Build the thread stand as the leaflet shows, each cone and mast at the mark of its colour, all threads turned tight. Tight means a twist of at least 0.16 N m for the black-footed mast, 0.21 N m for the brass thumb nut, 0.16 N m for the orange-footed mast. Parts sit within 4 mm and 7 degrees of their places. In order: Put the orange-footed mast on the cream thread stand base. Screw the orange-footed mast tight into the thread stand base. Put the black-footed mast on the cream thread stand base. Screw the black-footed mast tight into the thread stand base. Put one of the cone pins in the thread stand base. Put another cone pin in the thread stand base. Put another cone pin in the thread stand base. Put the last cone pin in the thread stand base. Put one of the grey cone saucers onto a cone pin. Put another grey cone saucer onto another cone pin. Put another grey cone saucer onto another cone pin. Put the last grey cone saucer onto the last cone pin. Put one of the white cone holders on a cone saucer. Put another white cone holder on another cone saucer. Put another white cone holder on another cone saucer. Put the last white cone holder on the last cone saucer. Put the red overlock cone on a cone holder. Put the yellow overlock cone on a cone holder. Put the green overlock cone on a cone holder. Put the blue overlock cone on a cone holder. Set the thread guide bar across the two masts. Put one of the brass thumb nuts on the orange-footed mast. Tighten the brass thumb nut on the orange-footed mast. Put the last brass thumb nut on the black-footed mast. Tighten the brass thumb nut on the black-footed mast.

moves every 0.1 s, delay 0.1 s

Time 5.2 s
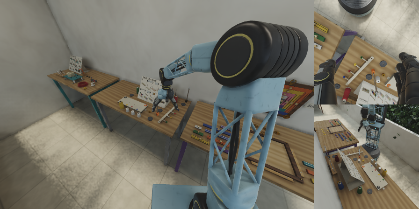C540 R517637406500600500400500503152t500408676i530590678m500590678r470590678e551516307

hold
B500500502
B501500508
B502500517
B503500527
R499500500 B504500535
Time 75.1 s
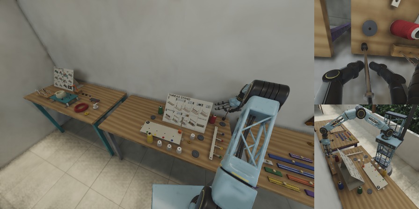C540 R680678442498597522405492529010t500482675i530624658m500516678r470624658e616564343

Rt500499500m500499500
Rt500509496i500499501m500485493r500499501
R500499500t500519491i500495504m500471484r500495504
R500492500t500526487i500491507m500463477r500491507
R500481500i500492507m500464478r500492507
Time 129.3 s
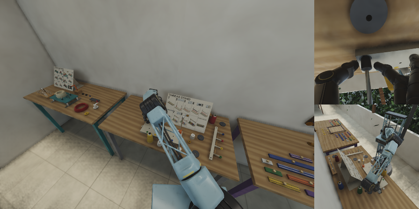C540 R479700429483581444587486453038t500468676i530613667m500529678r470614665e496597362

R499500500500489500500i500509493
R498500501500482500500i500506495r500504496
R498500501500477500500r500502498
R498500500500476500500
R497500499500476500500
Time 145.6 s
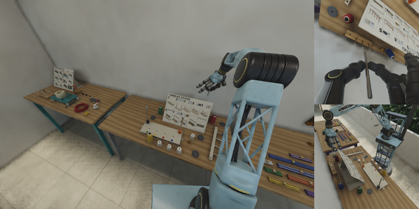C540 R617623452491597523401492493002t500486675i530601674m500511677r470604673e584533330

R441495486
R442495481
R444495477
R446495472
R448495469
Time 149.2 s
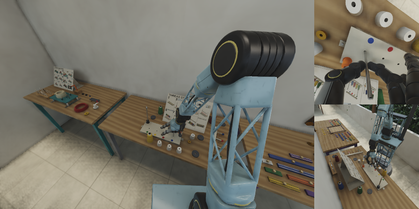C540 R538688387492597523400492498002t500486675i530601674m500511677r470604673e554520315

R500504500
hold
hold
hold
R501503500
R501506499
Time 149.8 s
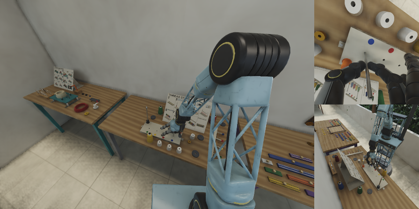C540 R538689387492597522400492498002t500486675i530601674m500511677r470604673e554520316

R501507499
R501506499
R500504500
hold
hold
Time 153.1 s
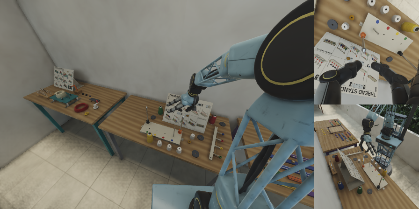C540 R556634400491597523400492496022t500476676i530624657m500521678r470624657e556508284

R548495537
R548497537
R548498537501499500500
R547498537
R548498537
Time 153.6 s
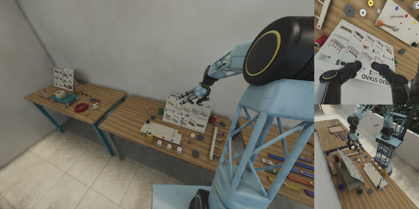C540 R585632422490597522401491494022t500476676i530624657m500521678r470624657e567515304

R547498537501500499500
R547498537
R547498537
R547498537501499500500
R548498536e522528534
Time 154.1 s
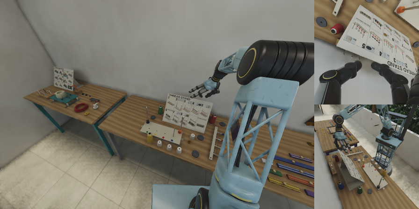C540 R608631440491597522401492494022t500476676i530624657m500521678r470624657e577524319

R548498536
R542498534
R538499530501500499500
R530502523
R519507515
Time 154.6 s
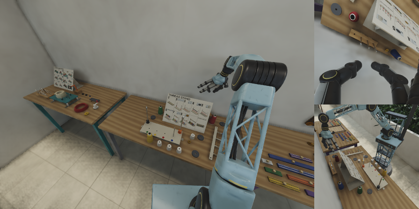C540 R632630459490597522401492493022t500476676i530624657m500521678r470624657e591544339

R509516508
R503527503
R501535501501499500500
R500538500
R500538500500499500500
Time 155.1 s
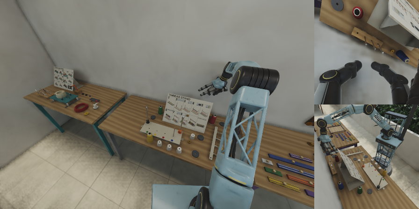C540 R635643461490597523401492492022t500476676i530624657m500521678r470624657e594549343

R499537500500498499500
R499536498500498500500
R498535497500498500500
R499529498501497500500
R498521499
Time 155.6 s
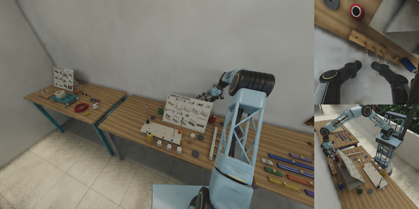C540 R634663461489597522401492488022t500476676i530624657m500521678r470624657e597554346

R499511498500499500500
R500504499
hold
hold
hold
R499509500500499500500e498503504
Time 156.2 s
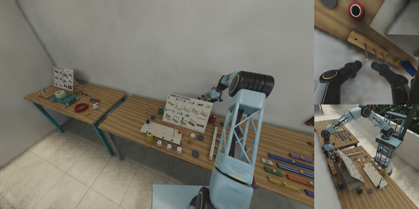C540 R634667460489597522401492487022t500476676i530624657m500521678r470624657e598556347

R498520500500498500500
R498532501500498500500
R498537502500498500500
R498539502
R498536502t500501500m500499500
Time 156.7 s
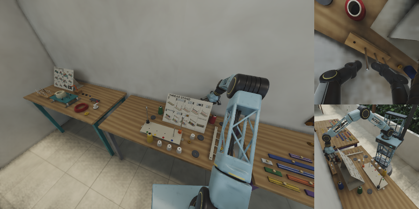C540 R633679461488597521402492484022t500476676i530624657m500521678r470624657e599561350

R500527501t500502500m500497499
R500518500t500510497i500496504m500485495r500496504
R500508500t500502500i500500499m500498500r500501500
Rt500506498i500498502m500491497r500498502
Rt500498502i500502498m500506503r500501499
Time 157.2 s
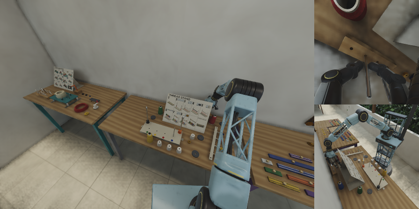C540 R632692461488597521402492483008t500481674i530622659m500513675r470623658e601567354

R500500499t500498501m500505502
hold
Ri500504497r500503497
hold
Ri500503497
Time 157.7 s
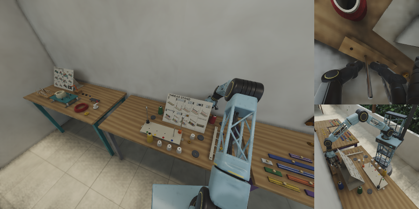C540 R633692461488597521402492483016t500480675i530622660m500518678r470623659e601567354

hold
Rt500502500m500498500r500502498
Rt500504500m500495500
R499500500
Rt500504500m500495500
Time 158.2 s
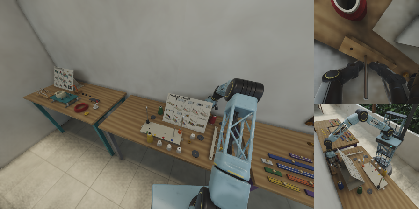C540 R633692461488597521402492483011t500481676i530625657m500516678r470622660e601567354

Rt500504500m500495500
Rt500504500m500495500
Rt500501500m500498499
Rt500506497i500496504m500489495r500501499
Rt500511495i500493506m500481491r500497502
R500497500t500514494i500493506m500478489r500493505
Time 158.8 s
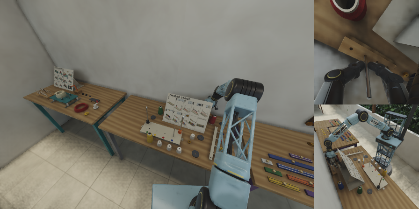C540 R632692461488597521402492483004t500485676i530623658m500511678r470621661e601567354

R500490500t500513494i500492506r500493506
R500481500t500514494i500492506m500478490r500495503
R501472499i500492506r500498501
R501467498i500492505m500478489r500497502
R502464497500501500500t500514494i500492505r500493504e491483492
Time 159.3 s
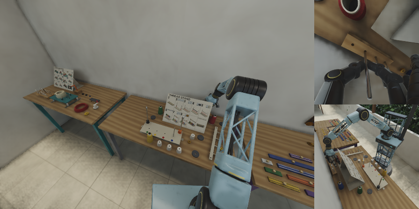C540 R633681461488597522402492483002t500485675i530610669m500511678r470609669e600562351

R502462498500502500500i500492505e490483492
R501461500500503500500i500492505r500496502
R502461501500503500500i500494503r500496502
R502462502500503500500i500497501r500495502
R501461503500503500500
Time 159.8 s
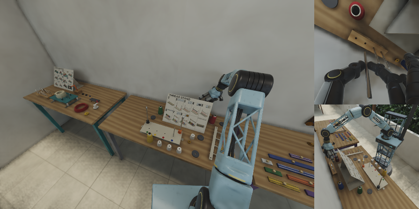C540 R634663461490597523401492488002t500485675i530599675m500511678r470602673e597554347

R501461502500503500500i500497501r500496502
R501461501i500496502r500496502
R500462500499501500500
R500462500500501500500
R499462499
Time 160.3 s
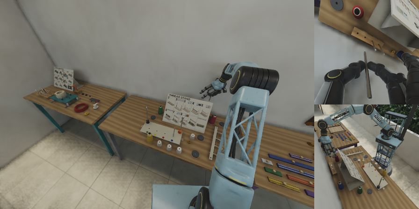C540 R634642461491597523401492492002t500485675i530596676m500510678r470595676e594549343

R499463498
R498467499
R492473497
R479482491499501500500
R465488485
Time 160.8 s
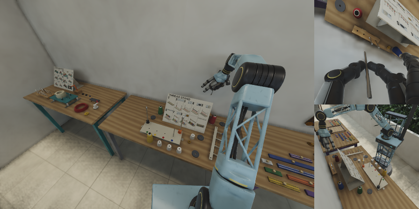C540 R631625460491597523401492492002t500485675i530595676m500510678r470595676e592544339

R452490480e471471477
R446489477e467469473
R444488476
R445488476
R446488476
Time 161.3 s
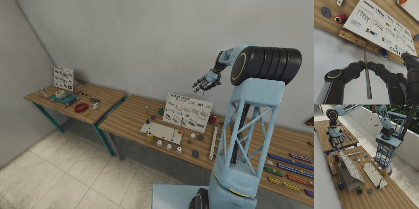C540 R605619449491597523400493493002t500485675i530595676m500510678r470595676e577529326

R445488475499501501500
R444488476
R445489476
R445489476
R445488476
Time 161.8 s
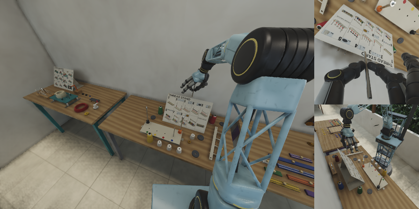C540 R575613435491597523400492494002t500485675i530595676m500510678r470595676e564517310

R445488476
R445489476499500500500
R445489476
R445488476
R445488476
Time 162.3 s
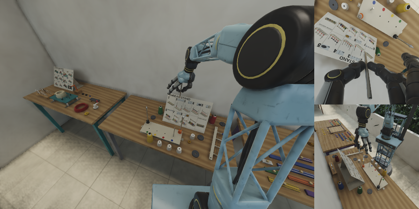C540 R545607422492597523400493495002t500485675i530595676m500510678r470595676e555511295

R445490476499501501500
R444494476
R445501477
R449512478500500500500
R455525481
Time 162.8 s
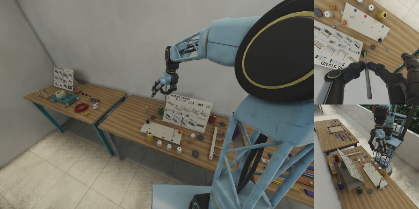C540 R515604410492597523400492496002t500485675i530595676m500510678r470595676e550508285

R465540485
R476551490499501501500
R487558494
R495560497
R499560499
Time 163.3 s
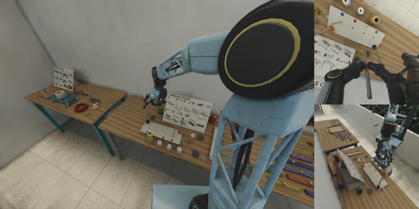C540 R501630403492597522400492497002t500485675i530595676m500510678r470595676e546510290

R501561500501500500500e489510528
R501561500
R500561500
R502560500500501500500
R501558500
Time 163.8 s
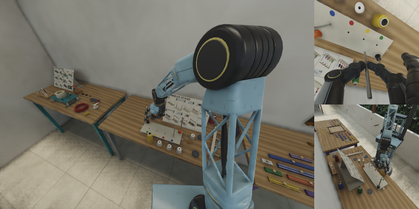C540 R501663403492597522400492497002t500485675i530595676m500510678r470595676e540516307

R501550500
R501539500
R501526500
R501515500
R501506500
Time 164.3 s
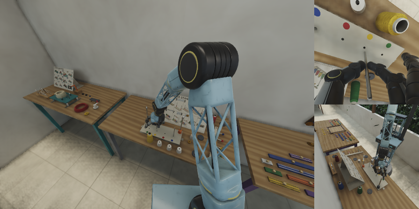C540 R501685403492597522400492498002t500485675i530595676m500510678r470595676e535525322

hold
hold
R500501497
R501502495
R501502494
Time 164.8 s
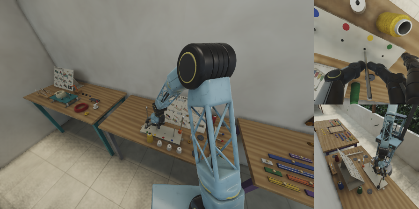C540 R501686402492597522400492498002t500485675i530595676m500510678r470595676e534526323

R500502496
R500504498
R500506499
R500507499
R500506500
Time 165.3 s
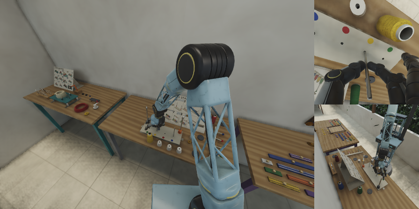C540 R501688401492597523400492498002t500485675i530595676m500510678r470595676e533526323

hold
R501501500
hold
R500500499
hold
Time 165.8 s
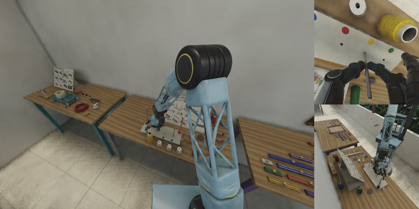C540 R501690401492597523400492498002t500485675i530595676m500510678r470595676e533527324

hold
R501503500
R501506499
R501507499
R501506499
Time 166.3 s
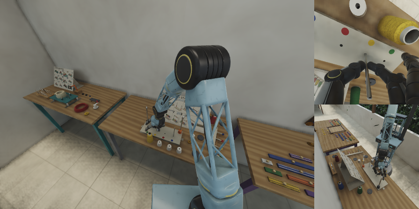C540 R501691401492597522400492498002t500485675i530595676m500510678r470595676e533528325

hold
R500501500
hold
hold
Rt500511496i500499500m500484493
Rt500504499i500499500m500494498
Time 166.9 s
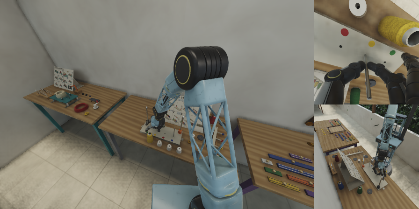C540 R501693401492597523400492498002t500485675i530595676m500511678r470595676e532528326

Rt500499500i500501500m500501500
Ri500501500
Rt500499500
Rt500499500m500500499
Rt500497500m500502500
Rt500492500i500509495m500508500r500510495
Rt500491500i500517490m500509500r500517491
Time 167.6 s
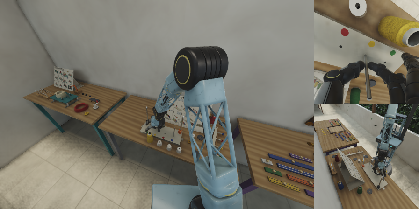C540 R501693401492597523400492498007t500483676i530596676m500513678r470595676e532528326

Rt500495500i500518489m500507500r500519489
Ri500516489m500503500r500516489
Ri500513490r500512491
R500498500i500510492r500510492
R500490500
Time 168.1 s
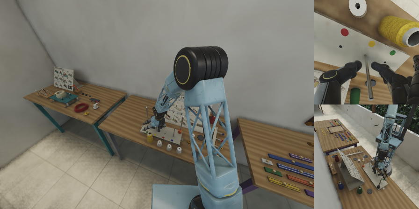C540 R501693401492597523400492498023t500476676i530618662m500522678r470618663e532528326

R500480500r500503497
R501468500
R502460500i500501499
R505455501r500504497e513482470
R511456503500500500500e515483471
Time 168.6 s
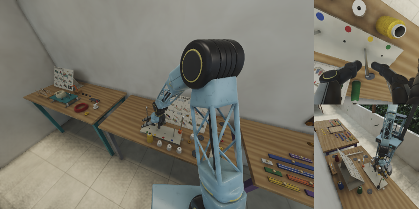C540 R502677401492597523400492498023t500476676i530624657m500522678r470621660e538520314

R525464507r500503497e520487479
R540473511500499501500e524491486
R550479515e526494491
R554482516e526496494
R556483516500500500500
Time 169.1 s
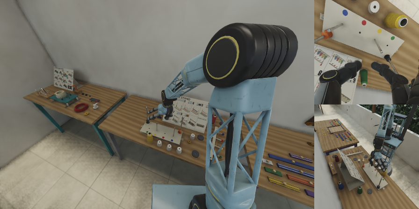C540 R517661405491597523400491497023t500476676i530624657m500522678r470625657e547516307

R557484516
R557483517501500500500
R556483518
R556483519501499500500
R555483521
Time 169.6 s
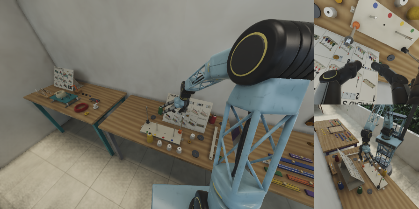C540 R551651415490597524400491496023t500476676i530624657m500522678r470625657e563515306

R554483523
R553484524
R552484526
R552483528501499500500
R551483530
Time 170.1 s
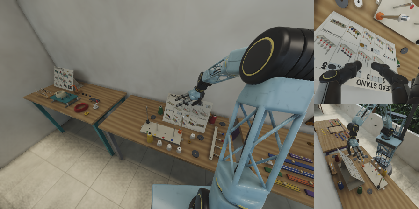C540 R577643427490596524401491495023t500476676i530624657m500522678r470625657e572518310

R550483531
R549483532501500500500
R548483533
R548483534
R547484534501499500500
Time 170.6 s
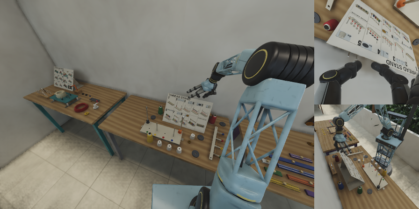C540 R604634444489596525401490494023t500476676i530624657m500522678r470625657e584527321

R545485532
R541486529
R532490524502500499500
R522496517
R512509510
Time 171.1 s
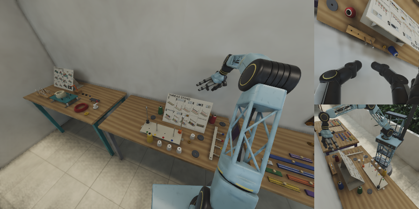C540 R627626460488596525401490492023t500476676i530624657m500522678r470625657e595542334

R505522505501500500500e502508507
R501533502e501506506
R500537501
R500538501500499500500
R499538501500498500500
